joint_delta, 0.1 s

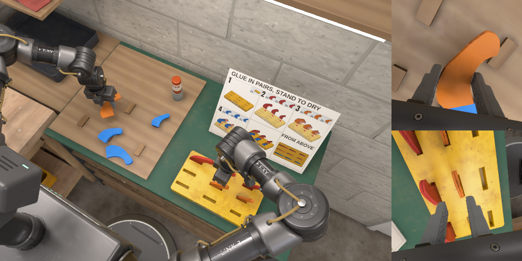R joints 110 37 -119 115 -68 12 75, 468 -264 143, -6 4 -100, -100 1 6, 28. L joints 103 38 -124 104 -62 2 -4, 517 311 77, 4 1 -100, 38 -92 1, 45. Torso joints 776. Base. Camera 160 -327 1116, 38 22 -90, 51 -86 1

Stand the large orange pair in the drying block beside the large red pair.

R493455520402495613512500 L516470499544508454494495 T499 B500500500
